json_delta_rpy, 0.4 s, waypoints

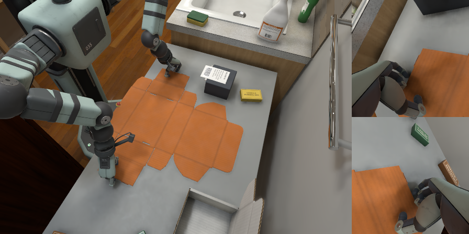R 407 -372 2, -6 15 -99, 37 -91 -17, 29, tips 13 11 90, 13 68 91, 5 37 62, -8 34 55. L 393 155 2, -5 -16 -99, -30 -94 17, 29, tips 13 -11 91, 13 -68 91, 5 -37 63, -8 -34 56. Base. Camera 709 -512 773, -22 49 -84, 91 41 0

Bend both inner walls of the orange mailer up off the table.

{"right": {"position": {"x": 0.0, "y": 12.1, "z": 10.4}, "rotation": {"roll": 0.3, "pitch": 0.4, "yaw": 0.2}, "grip": 0.35, "thumb": {"thumb_x": -0.1, "thumb_y": 0.3, "thumb_z": 0.1}, "index": {"index_x": -0.4, "index_y": -0.3, "index_z": 2.1}, "middle": {"middle_x": 0.0, "middle_y": -0.2, "middle_z": -0.9}, "ring": {"ring_x": 0.5, "ring_y": 0.0, "ring_z": 0.2}}, "left": {"position": {"x": 0.3, "y": -13.3, "z": 10.7}, "rotation": {"roll": -0.4, "pitch": 0.5, "yaw": -1.0}, "grip": 0.36, "thumb": {"thumb_x": 0.0, "thumb_y": 0.1, "thumb_z": 0.0}, "index": {"index_x": -0.8, "index_y": -0.4, "index_z": 2.0}, "middle": {"middle_x": -0.7, "middle_y": 0.0, "middle_z": -0.1}, "ring": {"ring_x": 0.1, "ring_y": -0.3, "ring_z": -0.2}}, "base": {"forward": -0.1, "left": 0.7, "turn_left": 0.0}}
